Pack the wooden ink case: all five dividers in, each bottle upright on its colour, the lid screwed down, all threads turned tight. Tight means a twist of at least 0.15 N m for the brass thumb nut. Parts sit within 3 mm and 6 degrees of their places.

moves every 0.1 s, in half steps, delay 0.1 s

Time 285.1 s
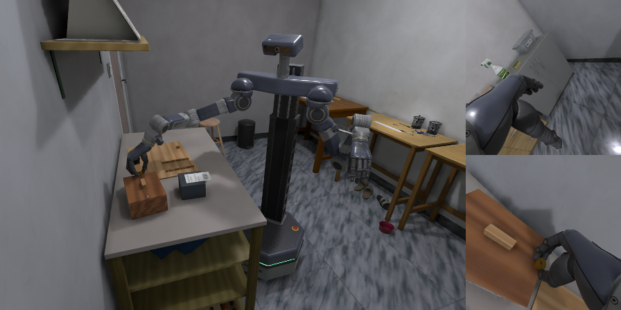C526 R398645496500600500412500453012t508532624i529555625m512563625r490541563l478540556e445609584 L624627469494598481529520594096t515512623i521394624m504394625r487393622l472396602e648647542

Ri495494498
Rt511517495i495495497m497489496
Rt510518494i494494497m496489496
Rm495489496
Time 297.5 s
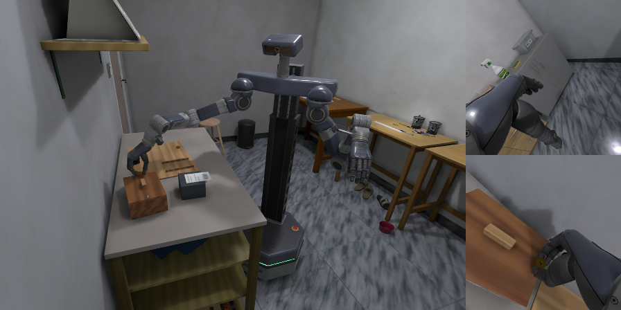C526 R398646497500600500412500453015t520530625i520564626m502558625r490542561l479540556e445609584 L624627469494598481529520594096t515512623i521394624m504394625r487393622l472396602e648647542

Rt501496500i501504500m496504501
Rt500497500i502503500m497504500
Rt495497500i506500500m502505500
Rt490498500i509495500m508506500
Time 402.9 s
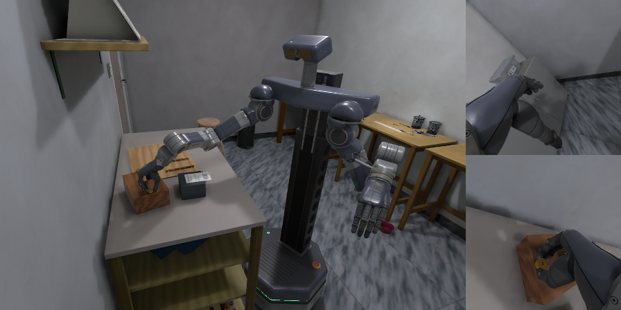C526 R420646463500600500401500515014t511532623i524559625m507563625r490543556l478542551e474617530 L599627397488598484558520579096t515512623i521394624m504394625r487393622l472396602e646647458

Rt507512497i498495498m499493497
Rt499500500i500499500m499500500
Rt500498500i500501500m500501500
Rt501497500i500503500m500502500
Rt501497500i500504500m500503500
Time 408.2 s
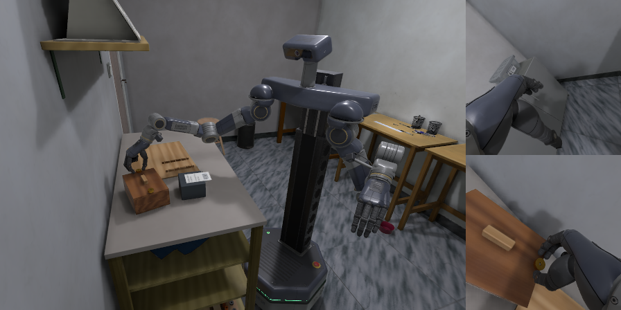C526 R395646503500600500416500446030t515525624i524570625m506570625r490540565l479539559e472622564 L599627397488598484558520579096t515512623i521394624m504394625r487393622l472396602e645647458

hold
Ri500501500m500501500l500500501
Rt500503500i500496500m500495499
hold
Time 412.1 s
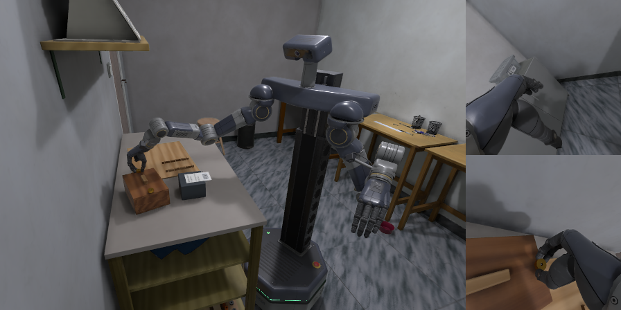C526 R395646503500600500401500516017t511529624i525560625m506563625r490543556l478542551e471620554 L599627397488598484558520579096t515512623i521394624m504394625r487393622l472396602e645647458

Rt500496500i500504500m500504500
Rt502494500i500509500m500506500r500498504l501498502
Rt503497500i499508500r500499503l500499503
Ri499505500r500498507l500498506
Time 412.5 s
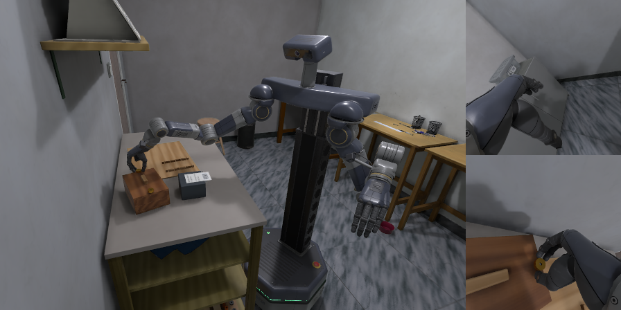C526 R395646503500600500401500517029t513524624i525567625m506568625r490542558l479541552e471620555 L599627397488598484558520579096t515512623i521394624m504394625r487393622l472396602e645647458

Ri499501500r500500504
Rr500500504l500500503
Rr500500502l501500502
Rt501500501r500500502
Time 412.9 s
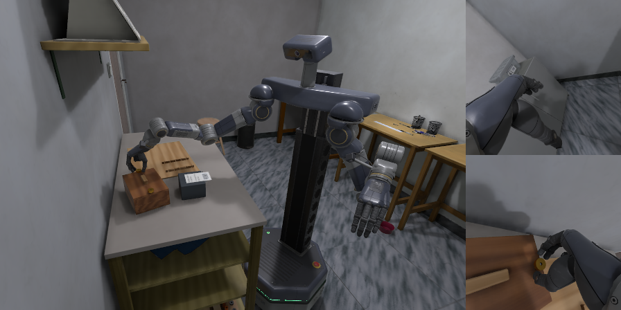C526 R395646503500600500401500516031t515523624i524570625m506570625r490541564l479539559e471620554 L599627397488598484558520579096t515512623i521394624m504394625r487393622l472396602e645647458

hold
Rr500499501l500500501
R502498501500498500500r500499501
R502498501500486500500
R502498501500474500500
R502500501500468500500
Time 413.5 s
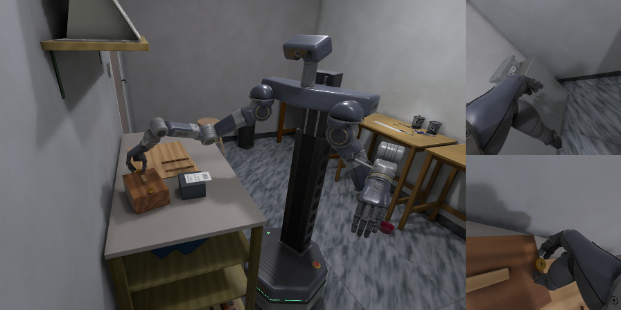C526 R395646503500600500400500509031t515524625i524570625m506570625r490540566l478539559e471621556 L599627397488598484558520579096t515512623i521394624m504394625r487393622l472396602e645647458

R502498501500468500500e503502524
R502498501500468500500
R500498503499468502500
R502498501499468502500
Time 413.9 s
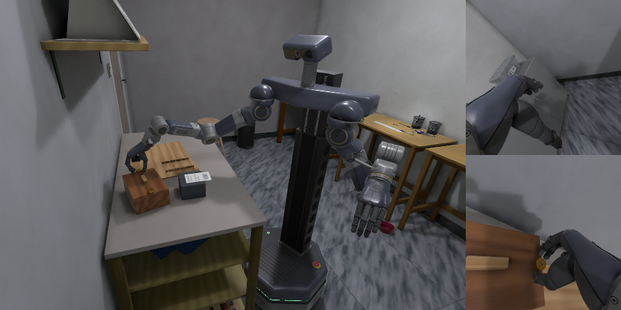C526 R395646503500600500401500485031t515524625i524570625m506570625r490540566l478539559e472622561 L599627397488598484558520579096t515512623i521394624m504394625r487393622l472396602e645647458

R502498501500468500500
R502498501500468500500
R502500504500468500500
R503500503500468500500
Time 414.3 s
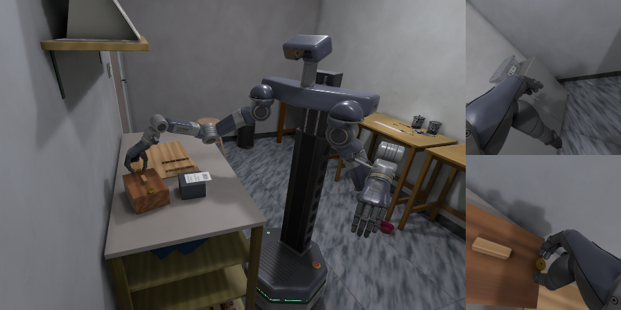C526 R395646503500600500408500461031t515524625i524570625m506570625r490540566l478539559e472622563 L599627397488598484558520579096t515512623i521394624m504394625r487393622l472396602e645647458

R502498501500470500500
R502498501500482500500
R502498501
hold
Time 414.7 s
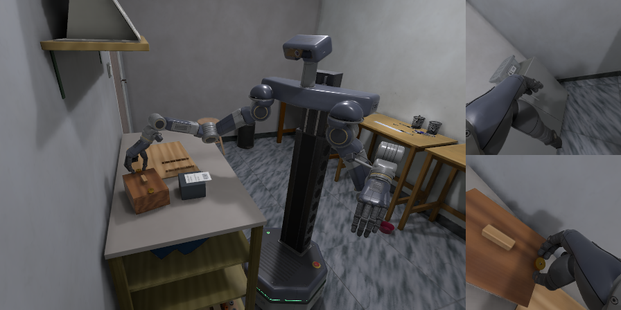C526 R395646503500600501416500446031t515524625i524570625m506570625r490540566l478539559e472622564 L599627397488598484558520579096t515512623i521394624m504394625r487393622l472396602e645647458

hold
Rt500506500i500495500m500495500
hold
Rt500506500i500495500m500495500
Rt500505500i500495500m500495500
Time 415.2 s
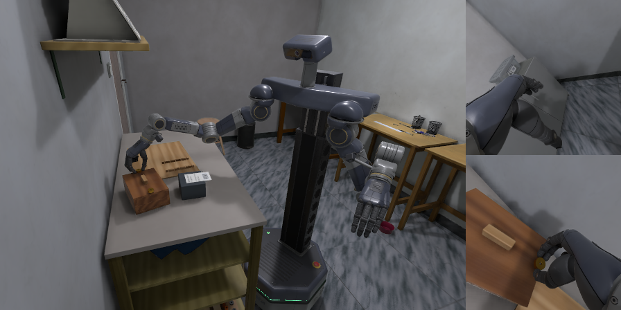C526 R395646503500600501416500446021t515529625i524565625m506565625r490540566l478539559e472622564 L599627397488598484558520579096t515512623i521394624m504394625r487393622l472396602e645647458

Rt500500499i500495500m500495500
Ri500499500m500495500
Rt500506498i499497499m500498499
Rt501517496i499494498m500495497r500500498l501500498
Rt502524493i498490497m499492496r500500497
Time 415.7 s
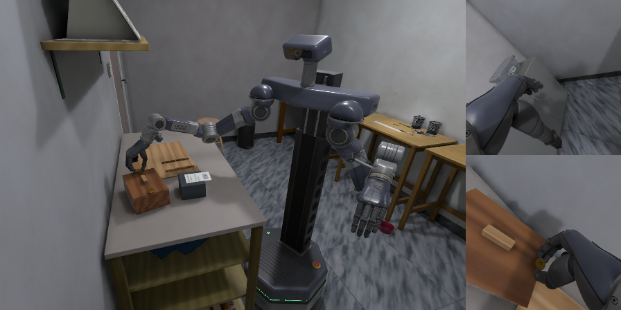C526 R395646503500600501416500446017t515529624i524563625m506561625r490540565l478539559e472622564 L599627397488598484558520579096t515512623i521394624m504394625r487393622l472396602e645647458

Ri498490497m499491496l501500497
Ri498489497r500500497
Ri498489496r500500497l500500498
Rt503522492i498489496r500500497l500500498
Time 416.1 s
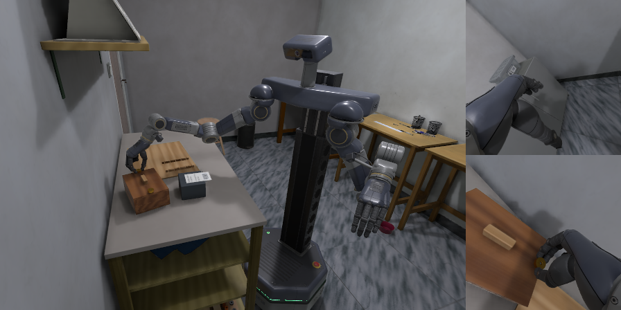C526 R395646503500600501416500446015t514531624i524562625m506561625r490540561l479539556e472622564 L599627397488598484558520579096t515512623i521394624m504394625r487393622l472396602e645647458

Rt503524492i498488496m500490496r500500497l500501498
Rt504525491m500490495l500501498
Rr500501497l500501498
Rl500501498
R500498500499508502500
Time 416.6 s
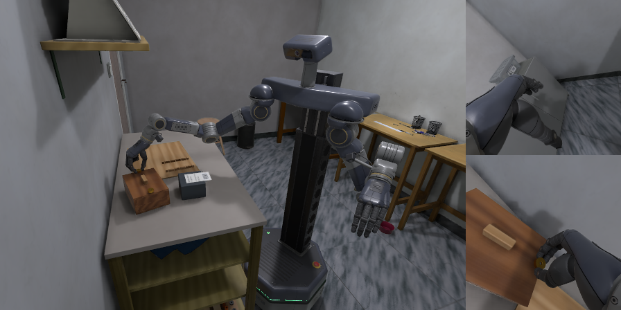C526 R395646503500600501416500446015t515531624i524562625m506561625r490541558l478541553e472622564 L599627397488598484558520579096t515512623i521394624m504394625r487393622l472396602e645647458

R500498500499520502500r499501499l500501499
R500498500500530500500e498498496
R500498500500532500500
R502498501500532500500t506525491r500502499
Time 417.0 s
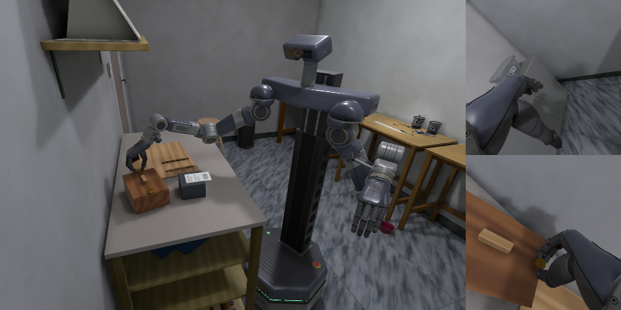C526 R395646503500600500408500460015t513531624i524562625m506561625r490542556l478542551e472622564 L599627397488598484558520579096t515512623i521394624m504394625r487393622l472396602e645647458

R502498501500534500500
R500498500500534500500
R500498500500534500500
R500498500500534500500t510525491
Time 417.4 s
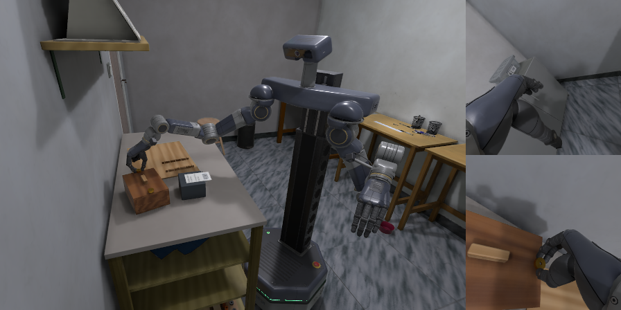C526 R395646503500600500401500486013t510532624i524561625m506560624r490543556l478542551e472622560 L599627397488598484558520579096t515512623i521394624m504394625r487393622l472396602e645647458

R500498500500534500500
R500498500500534500500t513524491
R502498501500534500500
R502498501502526501500
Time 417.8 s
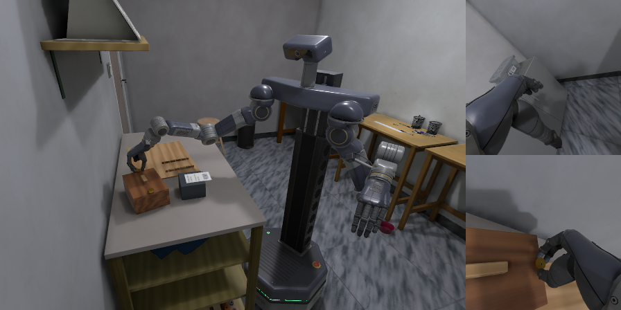C526 R395646503500600500400500507013t509532624i524561625m506560624r490543556l478542551e471621556 L599627397488598483558520579096t515512623i521394624m504394625r487393622l472396602e645647458

R500498500502514501500t515525491i497488496
hold
R500498503
hold
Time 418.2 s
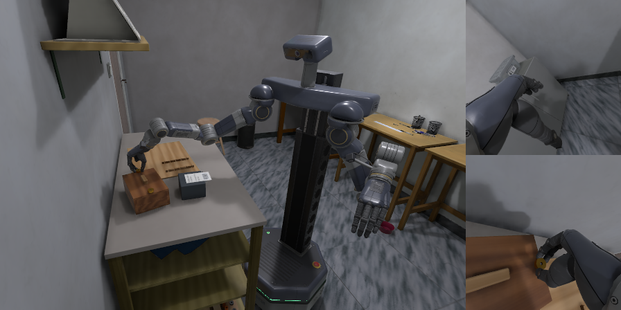C526 R395646503500600501401500516014t513532624i524561625m506561625r490543556l478542551e471620554 L599627397488598484558520579096t515512623i521394624m504394625r487393622l472396602e645647458

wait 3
Rt506513496i499494498m500494498
Rt499500500i500499500m500499500
Rt500499500i500502500m500501500
Rt501498500i500503500m500503500
Rt501497500i500504500m500504500
